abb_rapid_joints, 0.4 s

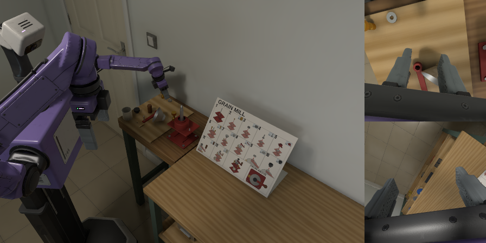R joints 170 39 55 85 38 -162 114, 354 -233 601, 0 0 -100, 0 100 0, 94. L joints 123 105 55 107 43 94 5, 413 566 145, 20 16 -97, 46 -89 -5, 44. Torso joints 843. Base. Camera 606 -742 1085, -6 75 -66, 100 7 -1
T_ROB_R: MoveAbsJ [169.7,39.1,55.3,85.5,38.4,-162.4,114.2], vmax, fine, tool0;
T_ROB_R: g_MoveTo 94.0;
T_ROB_L: MoveAbsJ [123.1,105.3,54.5,107.4,42.7,93.7,4.7], vmax, fine, tool0;
T_ROB_L: g_MoveTo 43.9;
Set_torso [843.0];
Set_base [0.0,0.0,0.0];

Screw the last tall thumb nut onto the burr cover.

T_ROB_R: MoveAbsJ [169.6,39.0,55.4,85.5,38.3,-162.4,114.2], vmax, fine, tool0;
T_ROB_L: MoveAbsJ [124.8,116.2,54.8,101.1,36.0,84.2,12.4], vmax, fine, tool0;
